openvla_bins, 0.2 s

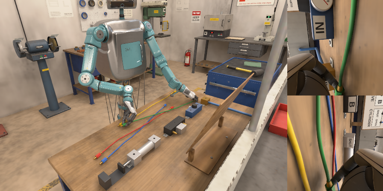R -114 175 1081, -47 86 -20, 73 25 -63, 4, tips 14 33 124, 16 59 126, 7 45 62. L 407 34 1380, 63 42 65, -58 -31 76, 4, tips 14 -34 123, 16 -61 125, 7 -44 66. Base. Camera 653, -2 -90 -44

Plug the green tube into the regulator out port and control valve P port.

128 128 128 128 128 128 0 128 128 128 128 128 128 128 128 128 128 128 128 128 128 128 0 128 127 128 128 128 128 128 128 127 128 128 128
